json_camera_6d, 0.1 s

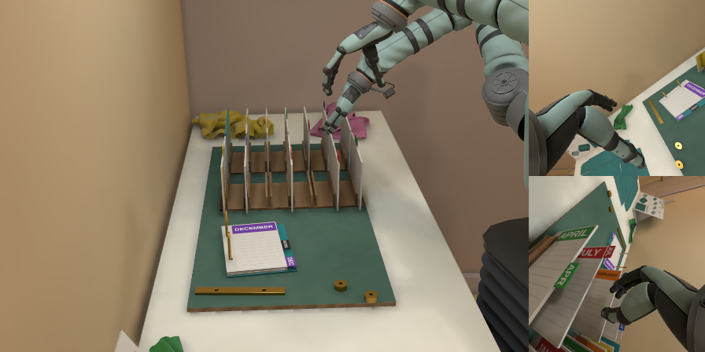R 167 -127 1623, -48 61 63, -42 47 -78, 26, tips 13 20 104, 20 59 105, 5 59 105. L 159 -160 1132, 3 90 44, 97 -13 19, 81, tips 13 10 103, 18 -89 104, 3 -90 105. Base. Camera 800, -3 -90 -44
{"right": {"position": [0.167, -0.127, 1.623], "rotation": [0.774, 0.633, -0.033, -0.419, 0.472, -0.776], "gripper": 0.026, "thumb": [0.013, 0.020, 0.104], "index": [0.020, 0.059, 0.105], "middle": [0.005, 0.059, 0.105]}, "left": {"position": [0.159, -0.160, 1.132], "rotation": [-0.226, -0.419, 0.880, 0.974, -0.128, 0.190], "gripper": 0.081, "thumb": [0.013, 0.010, 0.103], "index": [0.018, -0.089, 0.104], "middle": [0.003, -0.090, 0.105]}, "base": [0.000, 0.000, 0.000]}

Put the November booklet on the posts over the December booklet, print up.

{"right": {"position": [0.174, -0.138, 1.643], "rotation": [0.746, 0.638, -0.191, -0.533, 0.401, -0.745], "gripper": 0.026, "thumb": [0.013, 0.020, 0.104], "index": [0.020, 0.059, 0.105], "middle": [0.005, 0.059, 0.105]}, "left": {"position": [0.159, -0.161, 1.132], "rotation": [-0.226, -0.419, 0.880, 0.974, -0.127, 0.190], "gripper": 0.081, "thumb": [0.013, 0.010, 0.103], "index": [0.018, -0.089, 0.104], "middle": [0.003, -0.090, 0.105]}, "base": [0.000, 0.000, 0.000]}
